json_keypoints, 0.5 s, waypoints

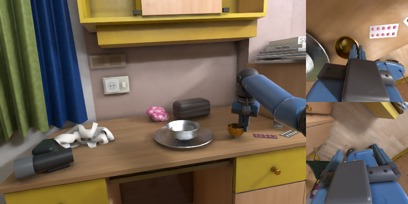R 584 19 757, 0 0 -100, 0 -100 0, 94. L 557 571 776, 21 7 -98, 0 -100 -8, 8. Camera -253 445 1073, 79 58 -21, 58 -81 -7
{"right": {"points": [584.5, 18.9, 877.4, 584.4, 75.9, 757.4, 584.5, -38.1, 757.4]}, "left": {"points": [532.0, 562.3, 892.6, 557.0, 557.2, 774.5, 557.0, 585.2, 776.6]}}

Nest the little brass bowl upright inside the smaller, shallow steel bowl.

{"right": {"points": [583.9, 18.7, 878.0, 584.0, 75.7, 758.0, 584.0, -38.3, 758.0]}, "left": {"points": [493.2, 632.5, 952.4, 518.5, 632.2, 834.7, 518.5, 652.2, 836.4]}}
